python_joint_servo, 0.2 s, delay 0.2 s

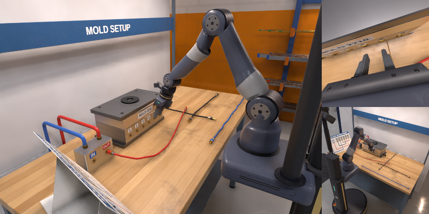R joints 7 40 95 7 21 -12, 578 -52 97, 41 -1 -91, -1 -100 0, 34. Torso joints 588. Base. Camera 0 843 588, 49 -78 -39, -85 -52 -3
arm.servo_j([0.118, 0.701, 1.658, 0.115, 0.360, -0.208])
arm.gripper.move(0.034)
torso.move(0.588)
base.move(0.000, 0.000, 0.000)

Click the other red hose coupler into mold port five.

arm.servo_j([0.118, 0.700, 1.658, 0.116, 0.361, -0.209])
base.move(0.000, -0.123, -0.001)
